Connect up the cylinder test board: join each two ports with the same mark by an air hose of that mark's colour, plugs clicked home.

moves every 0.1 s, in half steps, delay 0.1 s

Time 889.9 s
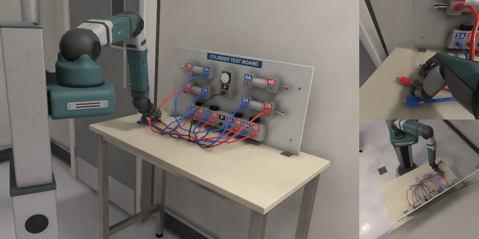C518 R469633654466576555585500553010t517529608i518564608m506544574e455512579

R499510498t500499500
Rt499499500
R500506500
Rt498499500
hold
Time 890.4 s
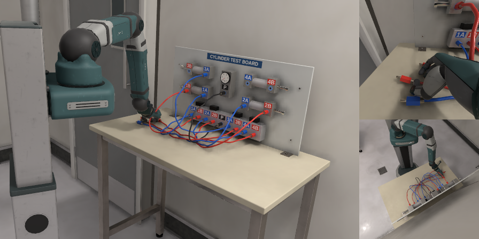C518 R468634653466576555585500553009t519530606i518564608m506544574e455513580

R502504500
R505502503t497500500
R509502506
R511502507
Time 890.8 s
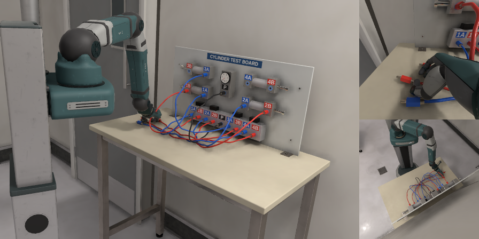C518 R469634654466576555585500553009t518530605i518564608m506544574e455513580

R509500504500500500500
R504496501
R502492500500500500500
R500490500
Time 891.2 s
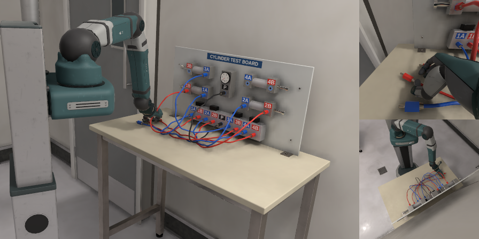C518 R470633655466576555585500552008t517530605i518564608m506544574e456513579

R496492499
R493496496t500500501
R489500493t501500501
R491504494500498500500
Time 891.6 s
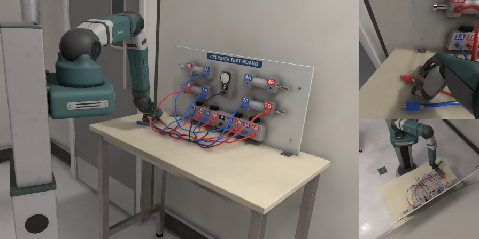C518 R470632654466576555585500553008t516530606i518564608m506544574e456511579

R493506496t501500500
R496510499t501500500
R498510500
R498508500
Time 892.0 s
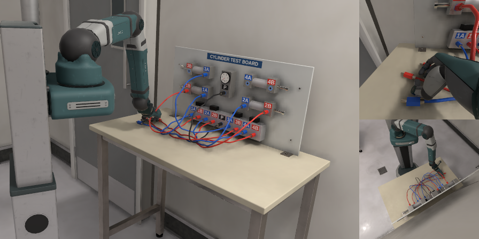C518 R469633653466576555585500553008t517530606i518564608m506544574e455512579

R500504500
R500502500
hold
hold
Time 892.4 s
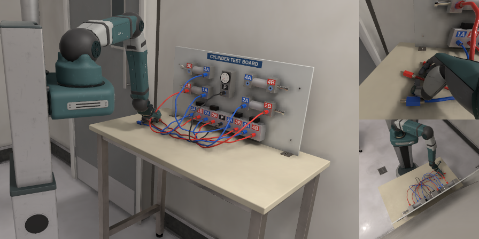C518 R469634653466576555585500553008t517530606i518564608m506544574e455513580

Rm500499500
hold
R498500501
Rm499500500
hold
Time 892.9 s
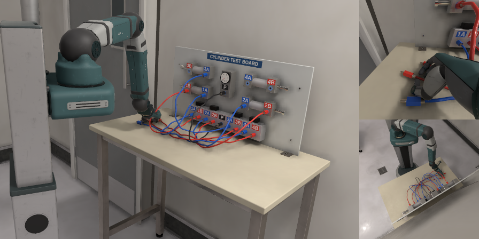C518 R468634654466576555585500553008t517530606i518564608m507543574e455513580

hold
Rt500505500i500495500
hold
Ri501495500
Ri501495500m500501500
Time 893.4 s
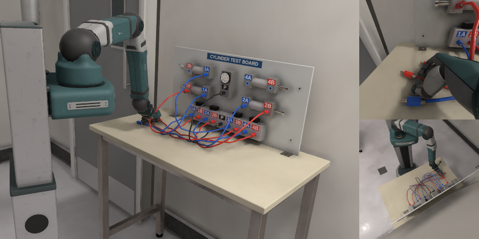C518 R468634654466576555585500553002t518534606i518560608m506543574e455513580

Rt500501500i501495500
Ri500495500
Rt500496500i500495500
Rt500496500i500495499
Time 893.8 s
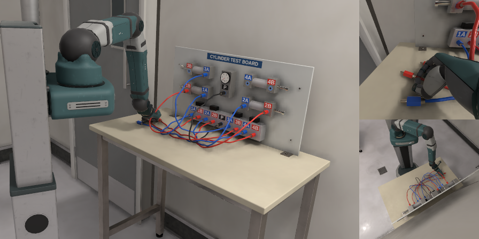C518 R468634654466576555585500553000t517536606i519555608m506544574e455513580

Ri501495499
Ri501495499
Ri500498499
Rt501509497i501494496m500500499
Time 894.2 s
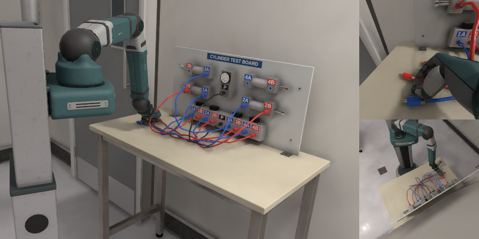C518 R468634654466576555585500553000t517532606i520550608m506544574e455513580

Rt502518491i503486489m501500497
Rt503525484i505480482
R499490498t503525484i505479482m500500497
R497468497m500500497
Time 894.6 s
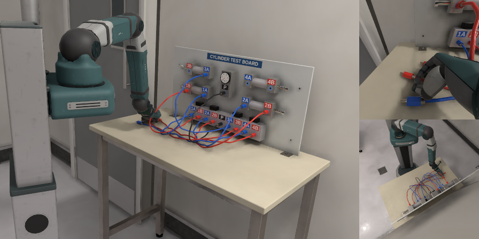C518 R468634653466576555585500553000t518535606i519550607m507544571e455513580

R489450487501502504500i505478481m500500497
R468446463499504510500t504524483m500500497
R447458441498506516500t504525483i506477480m500500497
R434478427497506520500m500500497
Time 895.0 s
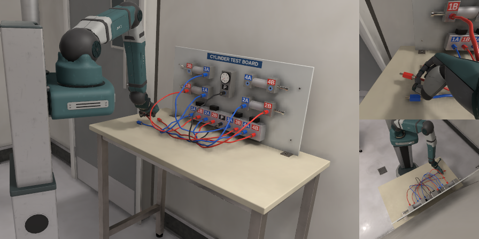C518 R464624648463575555586504552000t518536606i519550608m507544568e454504578

R430494418498508522500m500500497
R431500412498508522500i506477479m500500497
R437498408497510522500m500501498
R447494402496512524500m500501498
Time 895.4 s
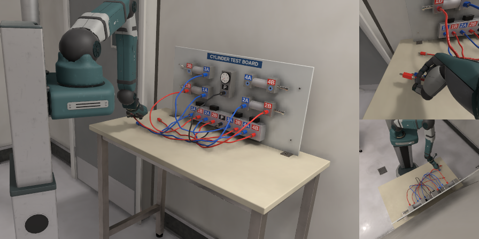C518 R450623631455569557587518546000t518536607i519550608m507544564e448496577

R455486400496514524500
R466476398496516524500
R478464408494520523500
R497446431494524523500
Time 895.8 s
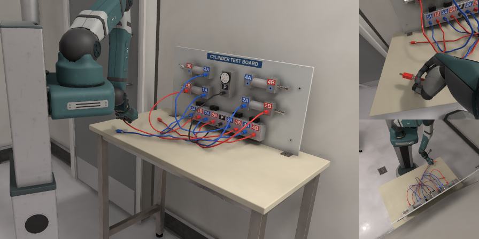C518 R442618610451563560587534535000t518536607i519550608m507545563e445491575

R514430460496528524500
R532418488497532522500
R545410509497532522500
R551410525495532519500
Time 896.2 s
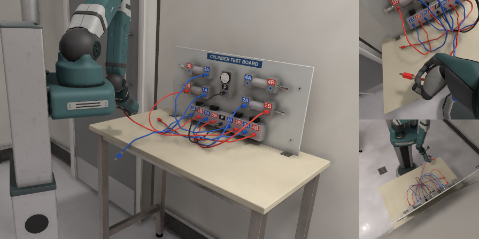C518 R445605603454558567586547519000t518536607i519550608m507545562e445476566

R557414535495532519500
R564418541497532518500
R567424546497532518500
R570432551497534518500
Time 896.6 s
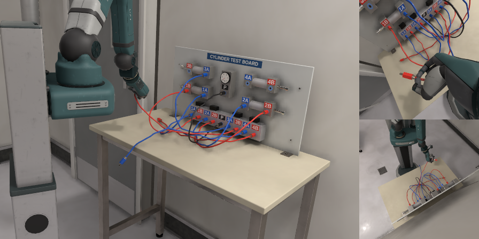C518 R459585611464553577579561495000t518536607i519550608m507545562e445459548

R573438556497534518500
R575444560497532518500
R577452563497532518500
R578462565499532518500
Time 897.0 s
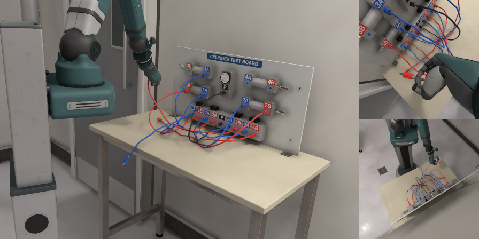C518 R474572623476551583567571476000t518536607i519550608m507545562e446454540

R581474570500532516500
R581488572498530516500
R579496572498526514500
R573500570500520508500
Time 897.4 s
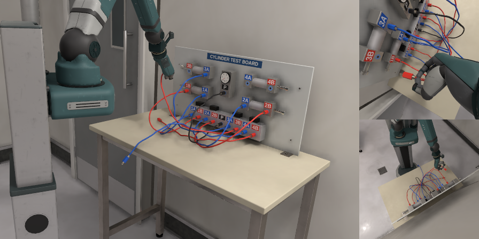C518 R490568639489550586551577462000t518536607i519550608m507545562e451458545

R563500561501512504500
R550500548501508502500
R535498532
R519498515
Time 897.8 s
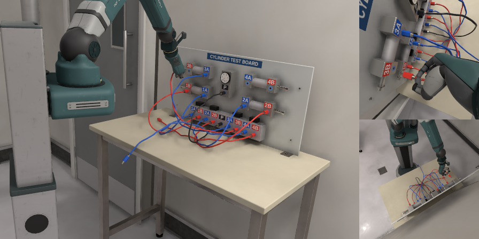C518 R502568651494549587544579458000t518536607i519550608m507545562e457467553

hold
hold
R500500498500500500500
hold
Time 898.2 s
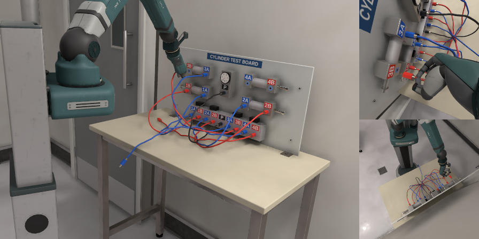C518 R504568652495549587545579458000t518536607i519550608m507545562e458468554

hold
hold
hold
hold
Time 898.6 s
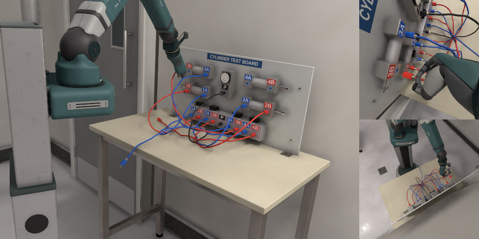C518 R504568652495549587545579458000t518536607i519550608m507545562e458468554

hold
hold
R508502502500502500500
R514504503500504502500
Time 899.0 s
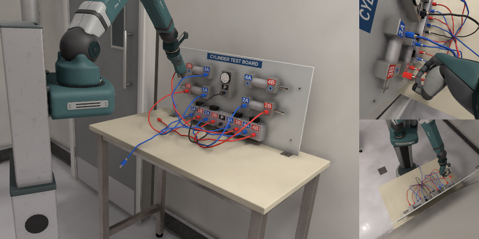C518 R504568652495549587545579458000t518536607i519550608m507545562e458468554

R513506505500504502500
R509506504
R505504505
R504504507
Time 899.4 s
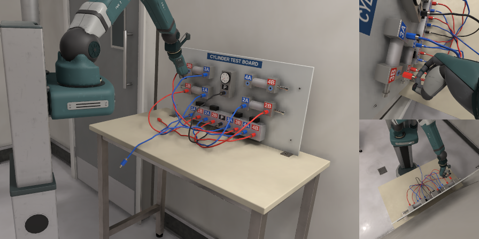C518 R506569653496549587543579457000t518536607i519550608m507545562e459470555

R504506507
R504506507
R507502506
R509496506
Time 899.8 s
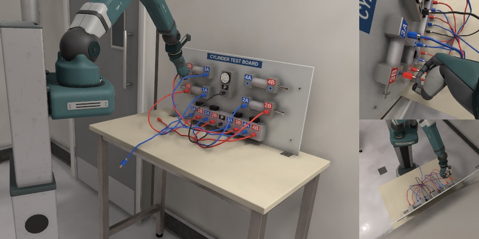C518 R507570654496549587543579457000t518536607i519550608m507545562e460472557

hold
hold
hold
hold
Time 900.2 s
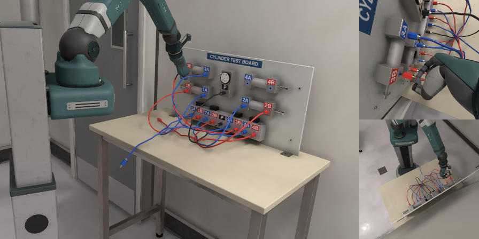C518 R507570654496549587543579457000t518536606i519550608m507545562e460472557

R500498502
R493498496
R490496491
R488490489
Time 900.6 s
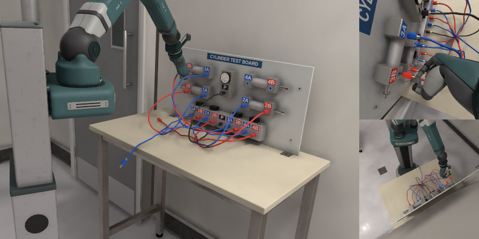C518 R507570654496549587543580457000t518536607i519550608m507545562e460471556

R492492492
R497496497
hold
hold
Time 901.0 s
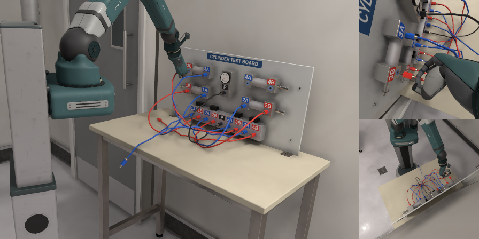C518 R505569652496549587543580457000t518536607i519550608m507545562e459469555

hold
R504498501
R509498504
R509502506
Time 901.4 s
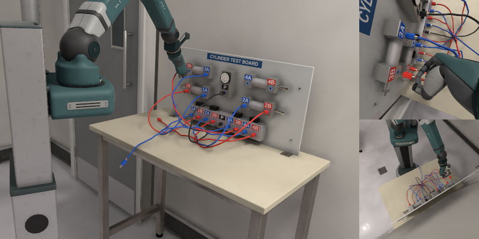C518 R506568653496549587543579457000t518536607i519550608m507545562e459469555

R506504508
R504506507
R504506507
R506502508
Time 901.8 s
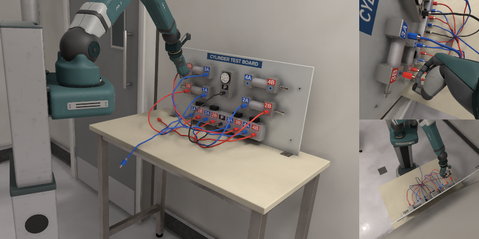C518 R507570654496549587543579457000t518536607i519550608m507545562e460471556

R507496506
R505496503
hold
hold
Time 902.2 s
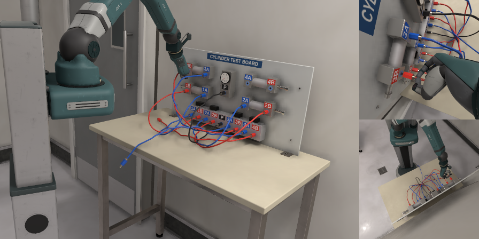C518 R508569655496549587543579457000t518536606i519550608m507545562e460472557

hold
hold
hold
hold
R504500509
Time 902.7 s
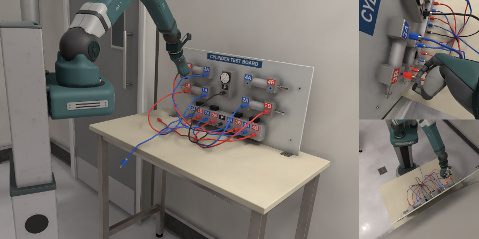C518 R508569655496549587543579457000t518536606i519550608m507545562e460472557

R507500514
R510498517
R511500515
R514498516
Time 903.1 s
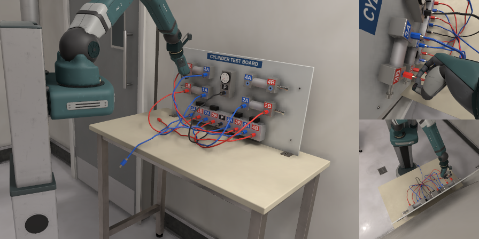C518 R508569656496549587543579457000t518536606i519550608m507545562e461473557

R515500520
R517498523
R520498528
R518498525
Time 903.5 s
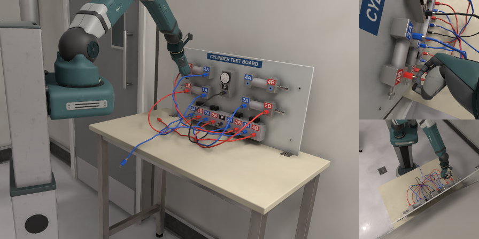C518 R509570657496550587543579457000t518536606i519550608m507545562e461474558

R522496526i506477480
hold
hold
R511498515
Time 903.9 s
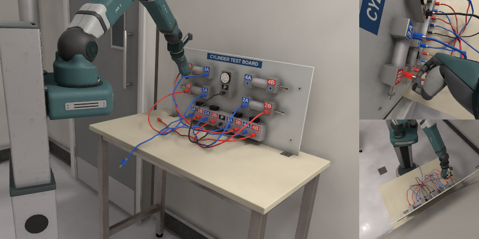C518 R509570657496550587543579457000t518536606i519550608m507545562e462475559

R501498504502500500500
R498498501
R496498501
R496498501i506477479
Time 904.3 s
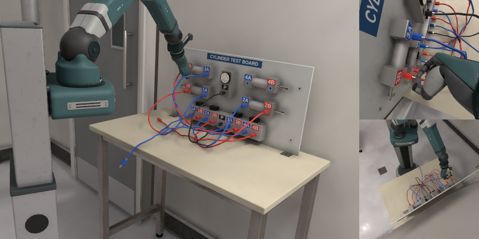C518 R509569656497549587543579457000t518536607i519550608m507545562e461473557

hold
R498498501t504525482
R496498501
hold
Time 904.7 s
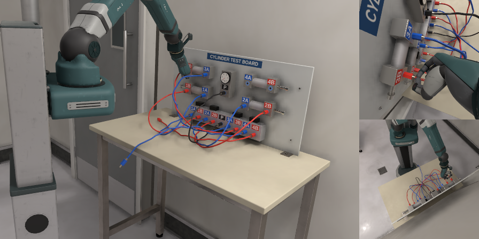C518 R509569657496549587543580457000t518536607i519550608m507545562e461473557

hold
R500500500
R500500498t503524484i505479481m500500501
Rt502513492i503491491m500500503
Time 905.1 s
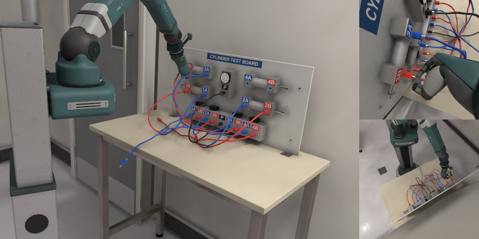C518 R508569657496549587543580457000t518536607i519550608m507545562e461473558

Rt500497499i499511498m500499508
Rt499489499i497521499m500499506
Rt499487500i497522500
Rt499487502i498515501m500500502
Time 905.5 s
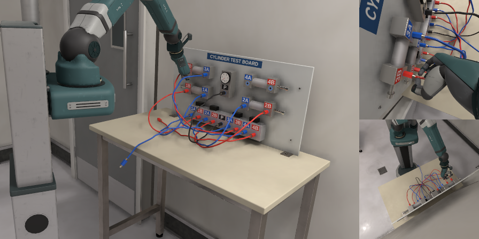C518 R508569657496549587543579457008t517530606i518564607m507544569e461473558

Rt500494501i500504500m500500505
Ri500499500
R500496492
R497484472500502500500
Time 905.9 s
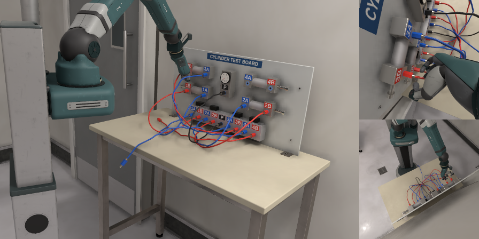C518 R508569657496549587543579457021t517522607i517572607m507544574e461473557

R488470451
R470460439499498498500
R457462435497490497500
R455476441489478493500
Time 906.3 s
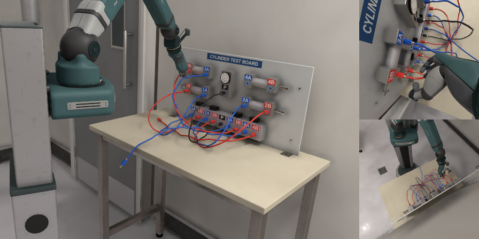C518 R506564648497549587543579457021t517522607i517572607m507544574e458465551

R461492451486470490500
R469504461485466488500
R472508466485466488500
R473508468484466490500
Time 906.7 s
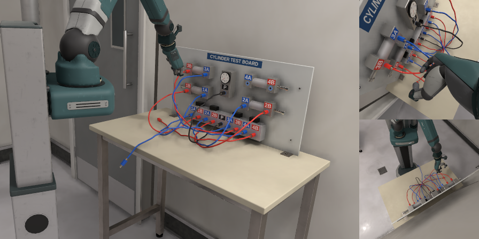C518 R496562636483558580559571461021t517522607i517572607m507544574e453458543

R475508469486466490500
R476510471486466490500
R476510471486466490500
R476510471486466490500
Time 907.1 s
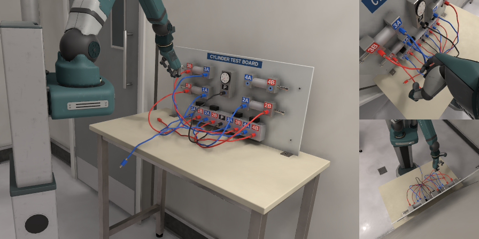C518 R491564629469567567572562470021t517522607i517572607m507544574e452456540

R476510471488466491500
R476510471488466491500
R476512471487464493500
R476512471487464493500
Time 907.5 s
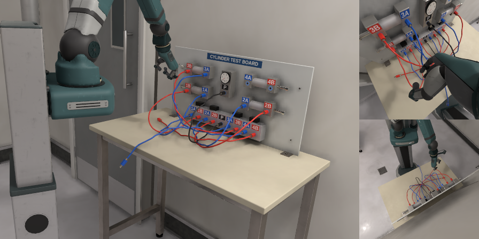C518 R485567622459575552582555485021t517522607i517572607m507544574e451454538

R478516472487464493500
R480518474487464493500
R480520474487464495500
R482520475487466495500
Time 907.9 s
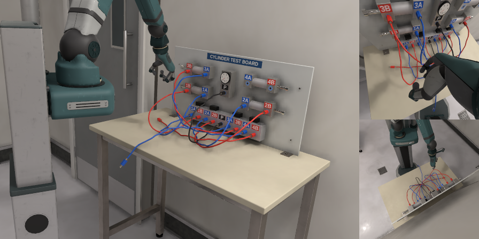C518 R481571616453582533587549502021t517522607i517572607m507544574e450454537

R482522475489464493500
R482524475489464493500
R484526475489464495500
R484526475489464495500
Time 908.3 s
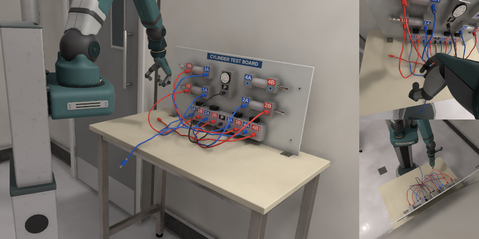C518 R477576609450586513586547521021t517522607i517572607m507544574e450454538

R484526475491464496500
R484526475491464496500
R483526477490464498500
R483526477490464498500
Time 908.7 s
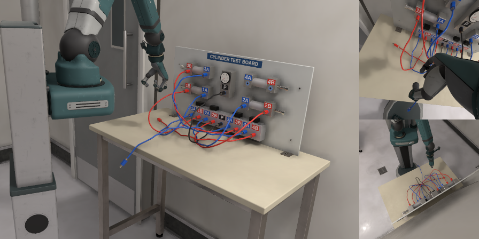C518 R474581604452588496580546538021t517522607i517572607m507544574e451455540

R481526477490464498500
R482524475490462498500
R482524475492462498500
R483526477492464498500
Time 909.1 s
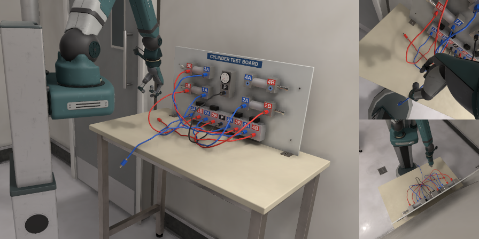C518 R470587598458587475567548557021t517522607i517572607m507544574e451457543

R483526477492464498500
R483526477492464500500
R481526477492464500500
R481526479492462500500
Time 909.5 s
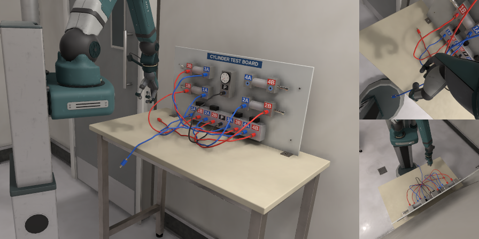C518 R467592592468586460551551570021t517522607i517572607m507544574e452459545

R481526479494462500500
R481526479494462500500
R481526479494464500500
R480526481494464500500
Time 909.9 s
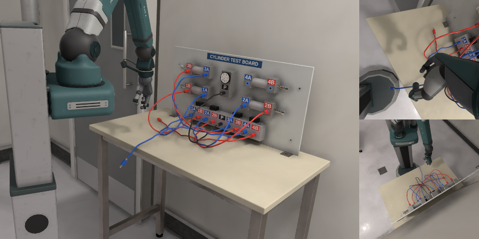C518 R463598587481584449530555578021t517522607i517572607m507544574e451461549

R480526481494462500500
R480526481494462500500
R481526479493462502500
R481526479493464502500
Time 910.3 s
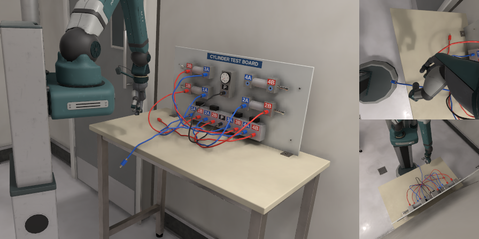C518 R460603583495581442507559581021t517522607i517572607m507544574e450464553

R481526479495464503500
R481526479495462503500
R481524479495462503500
R483526479495464503500
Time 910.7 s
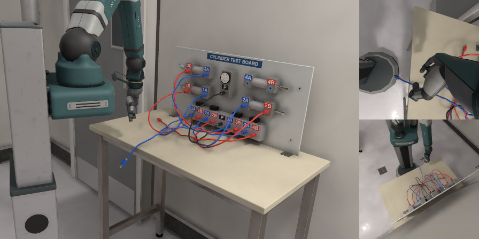C518 R456609578511578439485562577021t517522607i517572607m507544574e449467557

R483526479495464503500
R481530477495462503500
R481536477495462503500
R480546474495464503500
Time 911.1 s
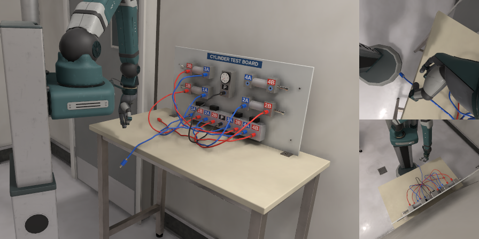C518 R453614574524577441466564569021t517522607i517572607m507544574e447471561

R482552473495470503500
R487554476498482501500
R494546484500492502500
R498526491500496500500
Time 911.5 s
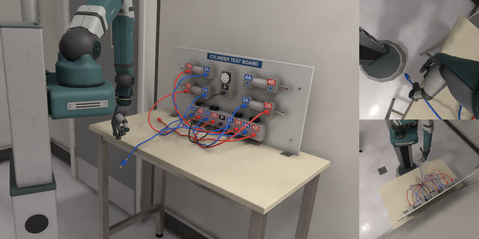C518 R450625569535576445451565558021t517522607i517572607m507544574e446479568

hold
hold
hold
R504504499509502498500
